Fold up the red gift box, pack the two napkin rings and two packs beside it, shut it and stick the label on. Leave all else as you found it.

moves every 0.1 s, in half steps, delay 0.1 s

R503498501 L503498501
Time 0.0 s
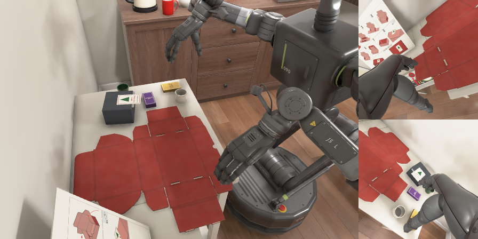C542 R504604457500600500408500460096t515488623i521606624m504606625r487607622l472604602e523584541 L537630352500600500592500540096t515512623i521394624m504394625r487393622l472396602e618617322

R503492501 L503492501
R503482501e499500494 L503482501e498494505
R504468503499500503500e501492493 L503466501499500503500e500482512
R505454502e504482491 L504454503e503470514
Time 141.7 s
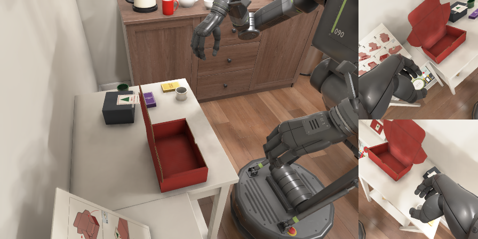C542 R525602454509599486414501449035t515522624i521572626m504572625r488572621l473574609e576604524 L557602341500598517600500501034t515478625i521428626m504428626r488428622l473426609e646581295

R500558500499500498500e500536521 L498560501e499552498
R501552502e497536515 L500552500e498550497
R500546500e493536513 L500546500e496548497
R500544500e493536513 L500544500e495546496
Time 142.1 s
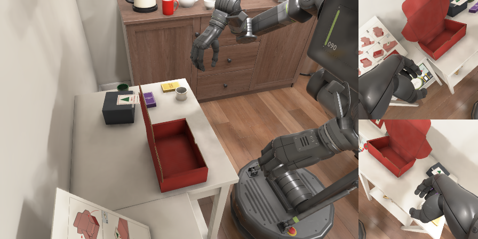C542 R525614454510598485414501449035t515522624i521572626m504572625r488572621l473574609e576613528 L557615341500598518600500501034t515478625i521428626m504428626r488428622l473426609e645593294

R500546500e492534514 L500546500e495546496
R501544502e493532516 L501544502e497546495
R501540502e488530516 L501538502e494544494
R501524502501500502500e485520515 L501524502e492534493
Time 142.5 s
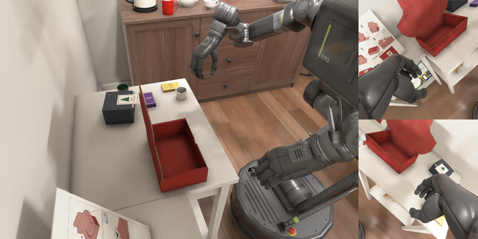C542 R525624454510598485414501449035t515522624i521572626m504572625r488572621l473574609e574620532 L557624341500598518600500501034t515478625i521428626m504428626r488428622l473426609e645603293

Re489502513 L502506499e495518496
R500498500 L502498499e499504498
hold
hold
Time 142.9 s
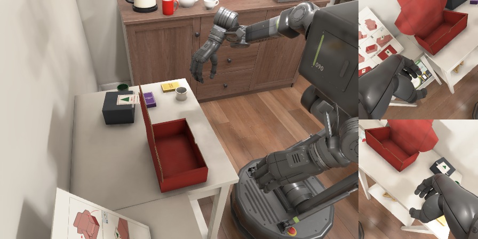C542 R525626455509599486414500449035t515522624i521572626m504572625r488572621l473574609e572620533 L557626341500598518600500501034t515478625i521428626m504428626r488428622l473426609e644605293

hold
R498502501
R488506507500500504500t500498500i500502500m500502500r500502500l500502500
R478512514500500509500
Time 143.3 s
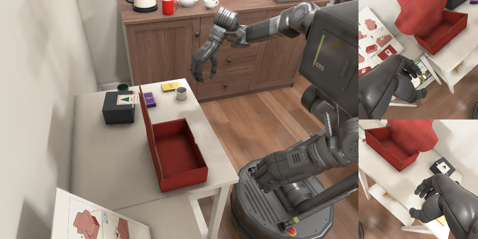C542 R524626455508599486414500449036t515522624i521572626m504572625r488572621l473574609e573620533 L557626341500598518600500501034t515478625i521428626m504428626r488428622l473426609e644605293

R470516519501500511500t500496500i500504500m500504500r500504500l500505500
R469516518501502511500t500498500i500502500m500502500r500502500l500502500
R467516519501502511500t500495500i500505499m500505500r500505500l500505500
R469516518501500511500t500498500i500501499m500501500r500502500l500501500
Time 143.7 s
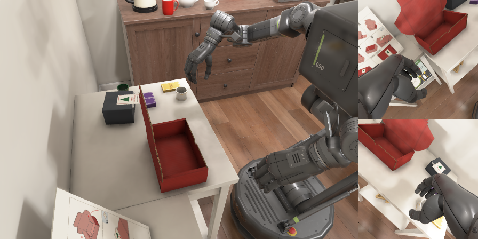C542 R518629458501599487414494449043t515518624i521576626m504576625r488576622l473579609e576620535 L557626341500598518600500501034t515478625i521428626m504428626r488428622l473426609e644605293

R469516518502500512500t500494500i500505500m500505500r500505500l500505500
R469518518502500512500t500498500i500502500m500502500r500502500l500502500
R469518518502502512500t500494500i500506500m500506500r500506500l500506500
R467516519500502512500t500498500i500502500m500502500r500502500l500502500
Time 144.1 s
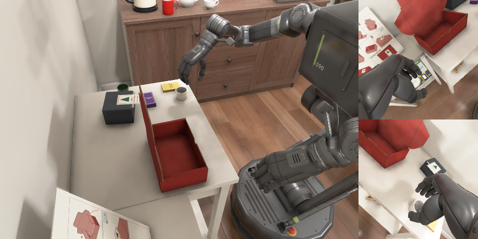C542 R512632461494599488415489449051t515514625i521580625m504580625r488580621l473582609e578621536 L557626341500598518600500501034t515478625i521428626m504428626r488428622l473426609e644605293

R467516519500502512500t500494500i500506500m500506500r500506500l501503500
R469516518501500511500t500498500i500502500m500502500r500502500l500501500
R469518518502500512500t500494500i500506500m500506500r500506500l500503500
R472516516501500511500
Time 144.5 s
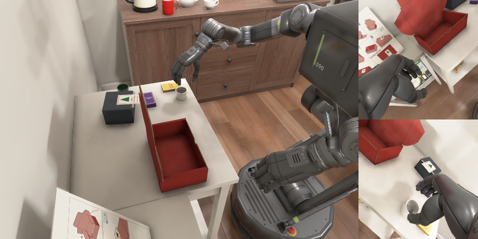C542 R505636465487598488415483450061t515509625i521585625m504585625r488585622l473587609e580622537 L557626341500598518600500501034t515478625i521428626m504428626r488428622l473426609e644605293

R482510512l500502500
R491502505500500504500l500503499
hold
hold
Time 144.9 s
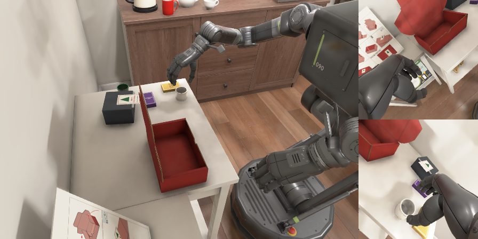C542 R502638467482598489416479450069t515505625i521589625m504589625r488589622l473590609e582622537 L557626341500598518600500501034t515478625i521428626m504428626r488428622l473426609e644605293

hold
R502532499
R499562498
R500572500
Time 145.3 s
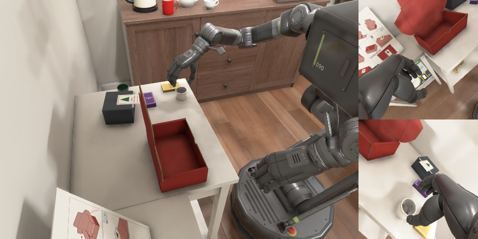C542 R502641467482598489416479450069t515505625i521589625m504589625r488589622l473591609e582623537 L557626341500598518600500501034t515478625i521428626m504428626r488428622l473426609e644605293

R500554500
R500538500
R500526500
R502516499
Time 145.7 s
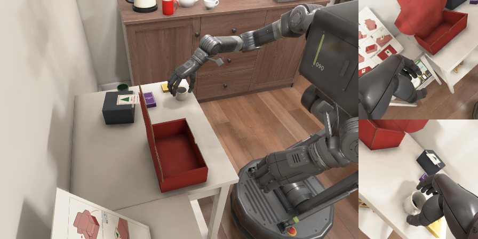C542 R501652467482598489416479450069t515505625i521589625m504589625r488589622l473591609e586627536 L557626341500598518600500501034t515478625i521428626m504428626r488428622l473426609e644605293

hold
hold
Rt500502500i500497500m500497500r500497500l500498500
Rt500508500i500492500m500492500r500492500l500492500
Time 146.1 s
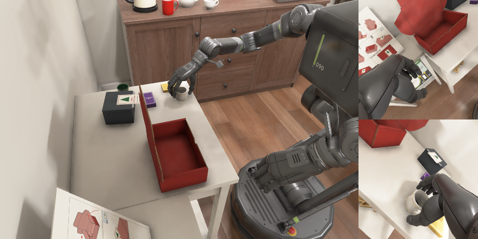C542 R502653467482598489416479450069t515505625i521589625m504589625r488589622l473590609e587628536 L557626341500598518600500501034t515478625i521428626m504428626r488428622l473426609e644605293

Rt500511500i500488500m500488500r500488500l500489500
Rt500511500i500488500m500488500r500488500l499492499
Rt500508500i500495500m500495500r500495500l499498500
Rt500499500i499500500m500500499r500495500l500495500
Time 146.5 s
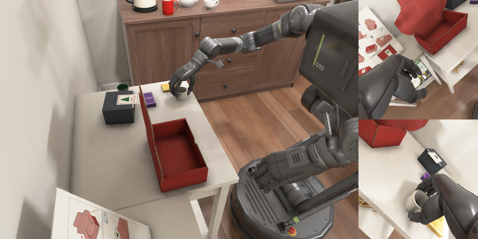C542 R502653467482598489416479450048t515514625i521576626m504577626r488576622l472579609e587628536 L557626341500598518600500501034t515478625i521428626m504428626r488428622l473426609e644605293

Rt500505499i499498499m500499499
Rt501512498i500494499m500496499
Rt501515498i500492499m500495499
hold
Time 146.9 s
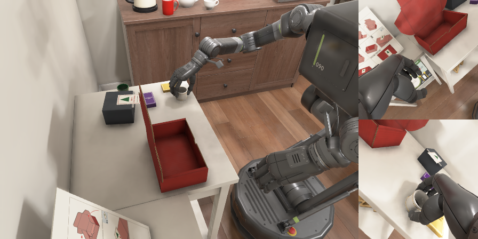C542 R502653467482598489416479450046t515516624i521576625m504578625r488573622l473574609e587628536 L557626341500598518600500501034t515478625i521428626m504428626r488428622l473426609e644605293

Rt500515498i500490499m500493499r500497500l500498500
Rm500492499l500497500
hold
Rt501516498
R500490500
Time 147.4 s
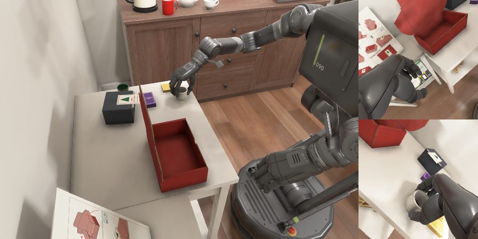C542 R502653467482598489416479450045t515516624i522575625m503577625r488570622l473572609e587628536 L557626341500598518600500501034t515478625i521428626m504428626r488428622l473426609e644605293

R500474500
R500452496
R499432487500502500500
R499428462500504500500
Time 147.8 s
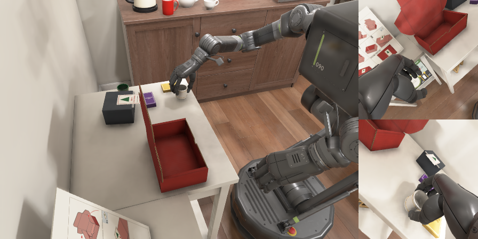C542 R502649466482598489416479450045t515516625i522575625m503577625r488570622l473571609e585627536 L557626341500598518600500501034t515478625i521428626m504428626r488428622l473426609e644605293

R498440430500506500500
R498456402499506498500
R497464392500508500500
R498466386500508500500
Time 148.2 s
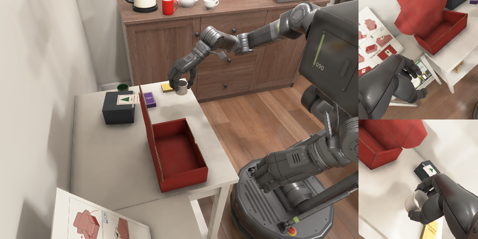C542 R501637452482598490414479453045t515516625i522575625m503577625r488570622l473571609e571630522 L557626341500598518600500501034t515478625i521428626m504428626r488428622l473426609e644605293

R499466388500508500500
R499466388500508500500
R498466389500508500500t500517497m501494499
R498470389498508501500
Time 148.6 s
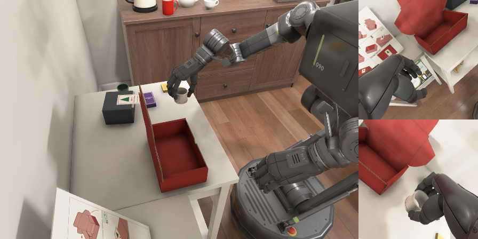C542 R500631432482598491412480458045t515516625i522575625m503577625r488570622l473571609e561632506 L557626341500598518600500501034t515478625i521428626m504428626r488428622l473426609e644605293

R499476388498508501500
R500488390500508500500
R500496390500508500500
R499502388501508502500e480476406
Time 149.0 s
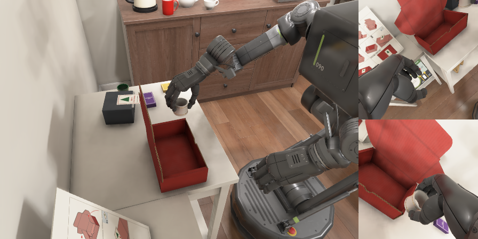C542 R500627407482598492409480463045t515516625i522575625m504577626r488570622l473571609e552629479 L557626341500598518600500501034t515478625i521428626m504428626r488428622l473426609e644605293

R498504386499508503500e480464415
R498504386498508501500e487464411
R499504388498508501500e498468402
R501504387500508500500e498460402
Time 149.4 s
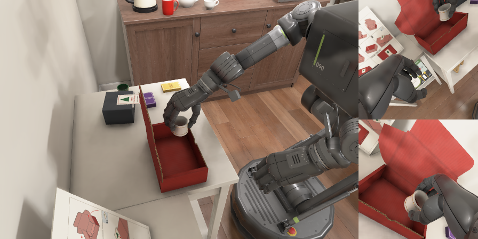C542 R499628384481598493407480468045t515516625i522575625m504577626r488570622l473571609e549623461 L557626341500598518600500501034t515478625i521428626m504428626r488428622l473426609e644605293

R500504385498508501500e491438411
R499516409498506501500e487438441
R498540455e486462483
R500560491e488486511
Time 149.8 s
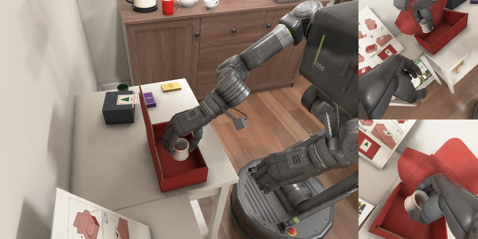C542 R499631364480598495406479473045t515516625i522575625m504577626r488570622l473571609e547612448 L557626341500598518600500501034t515478625i521428626m504428626r488428622l473426609e644605293

R499564507e491498521 L500496504498500501500
R501556506e494498515
R502554503e498504508
R501546502e502510503
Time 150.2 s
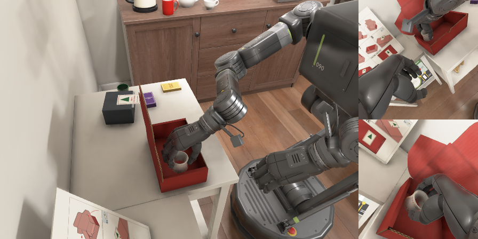C542 R499643364480598494406479473045t515516625i522575625m504577626r488570622l473571609e546612452 L557626341500598517600500501034t515478625i521428626m504428626r488428622l473426609e644605293

R502538503e505514502
R502526503
R502520503 L502498503
R501514502t500508499i499496499m500497499
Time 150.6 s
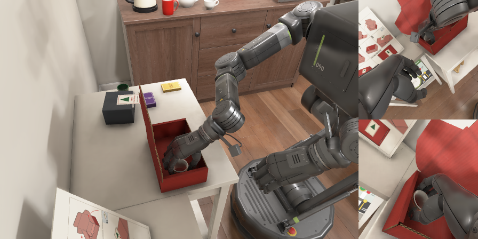C542 R499651364480598494406479473045t515516625i522575625m504577626r488570622l473571609e547615452 L557626341500598517600500501034t515478625i521428626m504428626r488428622l473426609e644605293

R501506502t500501500i500499500m500499500
Rt500499500i500501500m500501500r500501500l500501500
Rt500499500i500502500m500502500r500502500l500502500
Rt500498500i500502500m500502500r500503500l500503500
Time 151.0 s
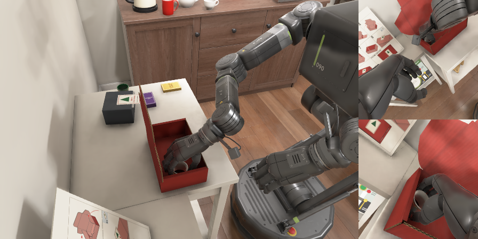C542 R499652364480598494406479473048t515514625i522576626m504578626r488570622l473572609e547615452 L557626341500598517600500501034t515478625i521428626m504428626r488428622l473426609e644605293

Rt500497500i500503500m500503500r500504500l500504500
Rt500494500i500507500m500506500r500511500l500510500
Rt500496500m500504500r500511500l500512500
Rt500498500
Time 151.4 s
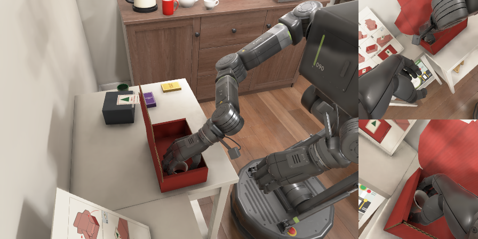C542 R499653364480598494406479473055t515511625i522580626m504582626r488576622l473578609e547615452 L557626341500598517600500501034t515478625i521428626m504428626r488428622l473426609e644605293

Ri499501500
Rt500501500i499500500
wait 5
R500496504
hold
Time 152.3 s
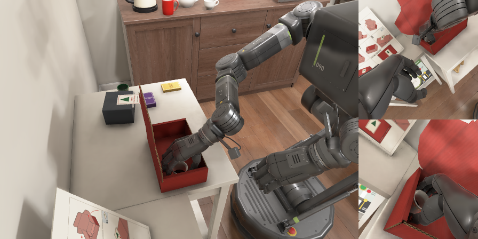C542 R499653364480598494406479473059t515510625i521584626m504584626r488584622l473586609e547615452 L557626341500598517600500501034t515478625i521428626m504428626r488428622l473426609e644605293

hold
hold
R503478501
R503458501
R501434502
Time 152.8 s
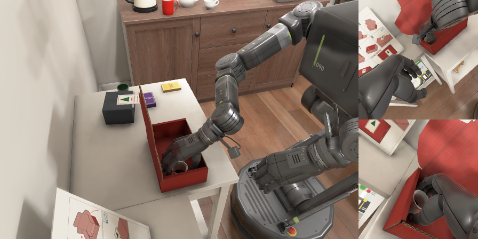C542 R499650364480598494406479473059t515510625i521584626m504584626r488584622l473586609e547614452 L557626341500598517600500501034t515478625i521428626m504428626r488428622l473426609e644605293

R501422502
R499408503e483456494
R500406509t500499500r500501500e481454499
R490430547500498500500e478472538
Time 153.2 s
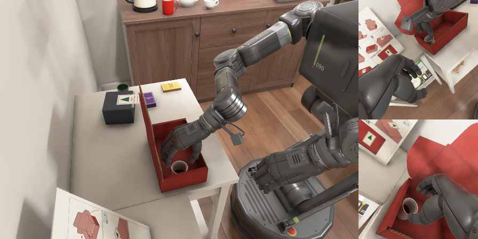C542 R499635364480598494406479473059t515510625i521584626m504584626r488584622l473586609e543607452 L557626341500598517600500501034t515478625i521428626m504428626r488428622l473426609e644605293

R481464589500494500500i500501500m500501500r500501500l500501500e477498582
R473488616500494500500e479512610
R472492623500492500500t500499500r500501500e486510615
R474490618500492500500e493506611
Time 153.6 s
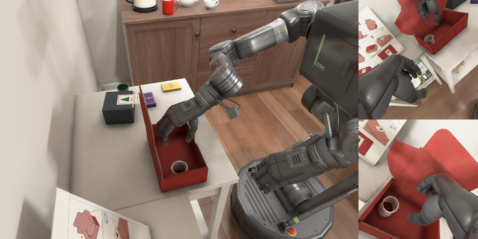C542 R495628381480598493407479470061t515509625i521585626m504585626r488585622l473587609e540607471 L557626341500598517600500501034t515478625i521428626m504428626r488428622l473426609e644605293

R474488618500492500500i500501500m500501500r500501500l500501500e501500612
R476490617499492498500
R472488619499494498500t500499500i500501500m500502500r500501500
R471490617500494500500
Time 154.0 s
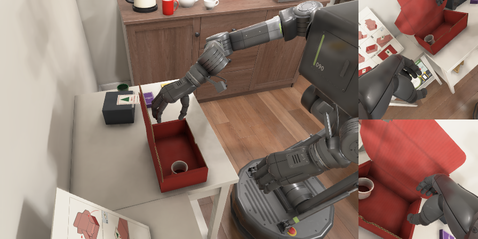C542 R489626404481598492409479465062t515509625i521586626m504585626r488586622l473589609e541607493 L557626341499598517600500501034t515478625i521428626m504428626r488428622l473426609e644605293

R468492614500492500500t500498500i500501500r500501500l500501500
R453500609500492500500e524484585
R440510598500494500500i500501500r500501500e521484566
R425516592500494500500
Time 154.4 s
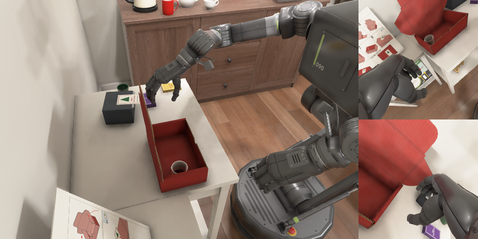C542 R483626423481598491410479461065t515507625i521586626m504587626r488587622l473590609e545606507 L557626341500598517600500501034t515478625i521428626m504428626r488428622l473426609e644605293

R421520588500494500500i500501500m500501500r500501500 L501498502
R418520587500494500500
R420520586500494500500t500499500i500501500r500501500l500501500
R420518586500494500500
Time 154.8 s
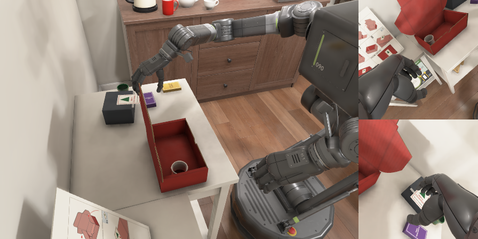C542 R468630441482598490412480457066t515507625i521587626m504587626r487588622l473590609e548604515 L557626341500598517600500501034t515478625i521428626m504428626r488428622l473426609e644605293

R422518585501494502500i500501500m500501500r500501500
R420520586501494502500
R422520582501494502500t500499500m500501500r500501500l500502499
R424518581501494502500
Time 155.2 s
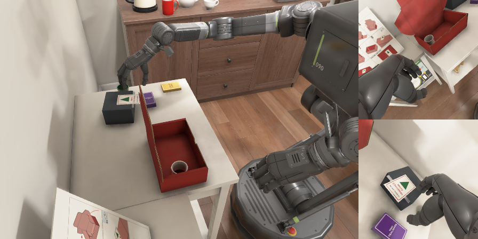C542 R452634457483598490414480453067t515506625i521588626m504588626r487589622l473589609e547602514 L557626341500598517600500501034t515478625i521428626m504428626r488428622l473426609e644605293

R427516575501494502500
R449512556l499503499
R477506529
R498500508501500502500
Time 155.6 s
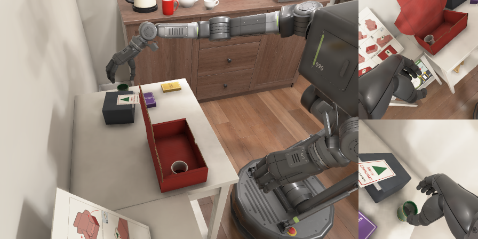C542 R437638472483598489416480450068t515505625i521588626m504588626r487589622l473588609e541598504 L557626341500599517600500501034t515478625i521428626m504428626r488428622l473426609e644605293

hold
hold
hold
hold
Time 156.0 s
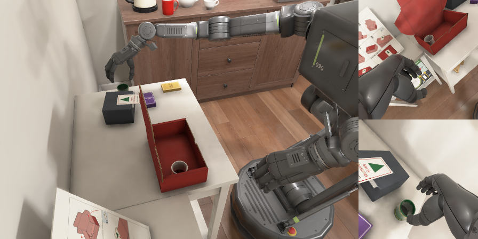C542 R437638472482598489416479450068t515505625i521588626m504588626r487589622l473589609e541599504 L557626341500598517600500501034t515478625i521428626m504428626r488428622l473426609e644605293

hold
R502498499
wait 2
R503504501
R503530501
R503558501
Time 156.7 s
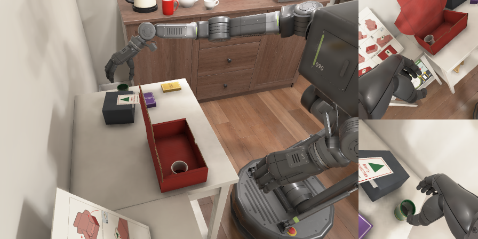C542 R437638472482598489416479450068t515505625i521588626m504588626r487589622l473589609e541599504 L557626341500598517600500501034t515478625i521428626m504428626r488428622l473426609e644605293

R503564501
R502550499
R503536501
R503526501
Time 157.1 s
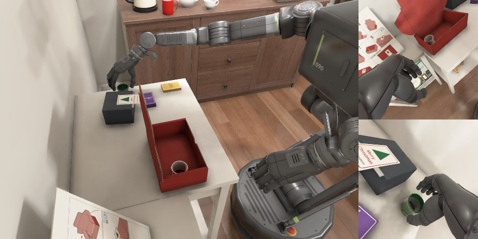C542 R437649472482598489416479450068t515505625i521588626m504588626r487589622l473589609e541603501 L557626341500598517600500501034t515478625i521428626m504428626r488428622l473426609e644605293

R501512502
R503504501
hold
R503498501t500501500i500498500m500497500r500497500l499499500
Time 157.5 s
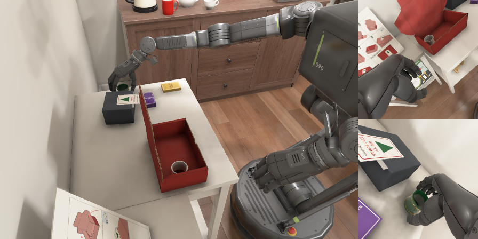C542 R437653472482598489416479450068t515505625i521588626m504588626r487589622l473589609e542604500 L557626341500598517600500501034t515478625i521428626m504428626r488428622l473426609e644605293

Rt500506500i500493500m500492500r500492500l499494500
Rt500510500i500489500m500488500r500488500l499491500
Rt500510500i500489500m500488500r500488500l500493499
Rt500510500i500495500m500494500r500495500l500499499
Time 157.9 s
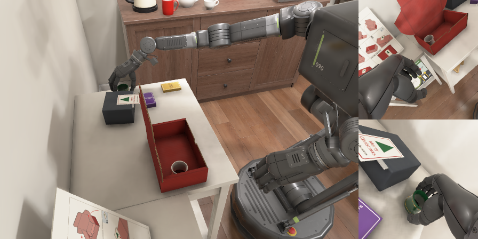C542 R437653472482598489416479450056t515511625i521581626m504581626r487581622l473582610e541604500 L557626341500598517600500501034t515478625i521428626m504428626r488428622l473426609e644605293

Rt500498500i500499500m500499500r500496500l500496500
Rt500504499i500498499m501498499r500496500l500494500
Rt501510498i500494499m501496498
Rt501515498i500493499m500495499
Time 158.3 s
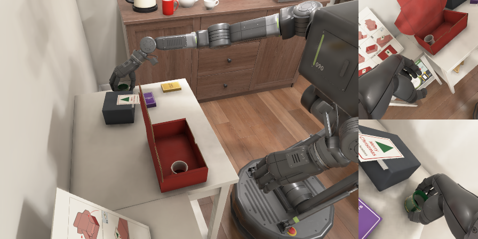C542 R437653472482598489416479450048t515514625i521576625m504577626r487573622l473575609e541604500 L557626341500598517600500501034t515478625i521428626m504428626r488428622l473426609e644605293

Rm500495499
Rt500516498i499490499m500492499r500497500l500497500
hold
Rr500497500
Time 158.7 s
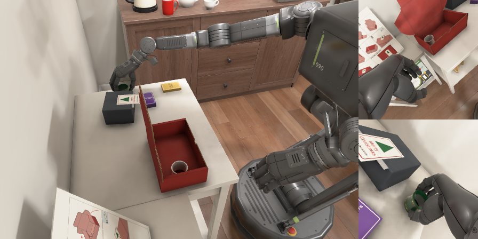C542 R437653472482598489416479450045t515516624i521575625m504576626r487571622l473573609e541604500 L557626341500598517600500501034t515478625i521428626m504428626r488428622l473426609e644605293

Rt501516497
R501488502
R501470502
R506444499e502480529
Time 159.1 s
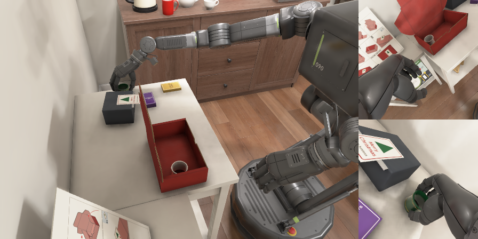C542 R437652472482598489416479450045t515515624i521574626m504576626r487568622l473571609e541604500 L557626341500598517600500501034t515478625i521428626m504428626r488428622l473426609e644605293

R518424492
R538416481
R563426469500502500500
R582438459
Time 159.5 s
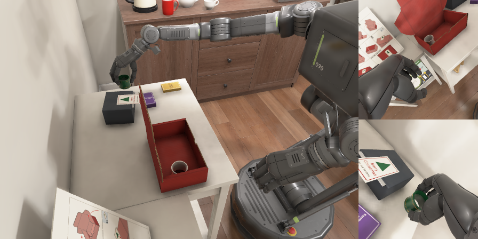C542 R442638470482598489416479450045t515515624i521574626m504575626r487568622l473571609e543601508 L557626341500598517600500501034t515478625i521428626m504428626r488428622l473426609e644605293

R591444449500502500500
R589450439499504498500
R583464424499506498500
R577476411499508498500
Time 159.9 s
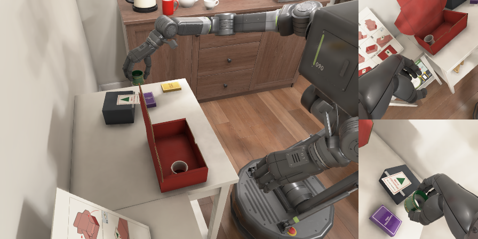C542 R459628460482598490415479452045t515515624i521574626m504575626r487568622l473571609e550600521 L557626341500598517600500501034t515478625i521428626m504428626r488428622l473426609e644605293

R574482403500510500500
R573482402500510500500
R572484400499510498500e480506461
R571484401499510498500e475506452
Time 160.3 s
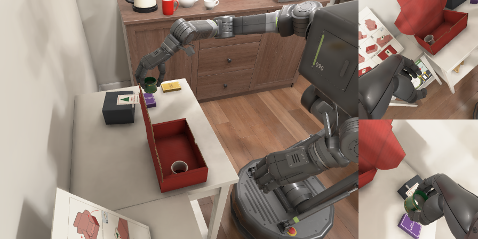C542 R473625441481598492412479458045t515515624i521574626m504575626r487568622l473571609e549602519 L557626341500598517600500501034t515478625i521428626m504428626r488428622l473426609e644605293

R571484401500510500500e472508442
R568490400500510500500t499517497i500491498e472512429
R557492397500510500500e471512415
R545502392500508500500e473512403
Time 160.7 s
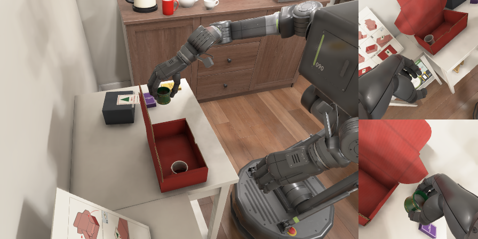C542 R487623419481598493409479465045t514515624i521574625m504575626r487568622l473571609e543604503 L557626341500598517600500501034t515478625i521428626m504428626r488428622l473426609e644605293

R532510388500508500500e477510394
R524514383500506500500e483508388
R520514384500506500500e489504387
R520516384500506500500e496504386
